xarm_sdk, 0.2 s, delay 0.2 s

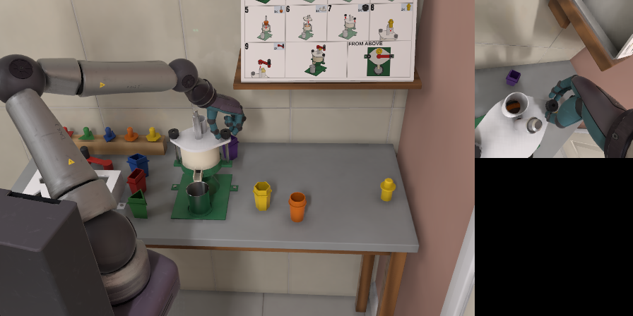R 556 -71 198, -2 1 -100, 75 -66 -2, 30, tips 14 24 124, 24 69 126, 6 70 126, -10 40 61, -21 40 56. Base. Camera -479 -457 952, 75 26 -61, 29 -96 -5
arm.set_servo_cartesian([556.4, -70.8, 198.1, -178.8, 0.2, 48.4])
arm.set_gripper_position(265)
arm.move_thumb(14.3, 24.3, 124.2)
arm.move_index(23.5, 68.9, 125.5)
arm.move_middle(6.3, 69.6, 125.7)
arm.move_ring(-9.9, 40.4, 60.8)
arm.move_little(-21.5, 40.1, 55.5)
base.move(0.0, 0.0, 0.0)

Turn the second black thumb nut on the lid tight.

arm.set_servo_cartesian([556.4, -71.6, 199.0, -179.9, 0.3, 88.9])
arm.set_gripper_position(78)
arm.move_thumb(15.5, 29.4, 124.2)
arm.move_index(23.5, 62.9, 125.5)
arm.move_middle(6.3, 63.6, 125.7)
arm.move_ring(-9.9, 39.8, 65.8)
arm.move_little(-21.4, 39.1, 59.8)
base.move(-0.1, 0.0, 0.0)
